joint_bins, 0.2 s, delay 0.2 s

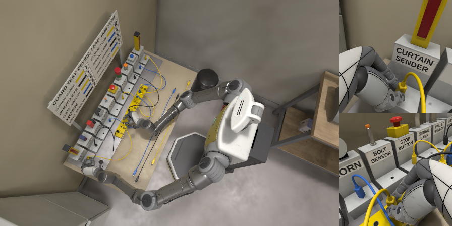R joints 38 2 -68 65 -22 -74 152, 689 92 71, 58 40 -71, 59 -81 2, 2, tips 16 36 134, 17 60 135, 7 47 73, -11 44 64. L joints 32 49 -56 55 -3 -6 135, 779 444 64, 46 -53 -71, -76 -65 -2, 2, tips 16 -37 134, 17 -61 135, 7 -49 68, -11 -47 60. Torso joints 871. Base. Camera 341 439 1580, 4 -34 -94, -91 -40 10

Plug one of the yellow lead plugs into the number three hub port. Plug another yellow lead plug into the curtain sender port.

127 126 127 121 127 132 131 0 128 128 128 128 127 128 128 128 126 128 128 128 128 128 128 127 128 128 128 0 128 128 128 128 128 128 128 128 128 128 128 128 128 128 128 128
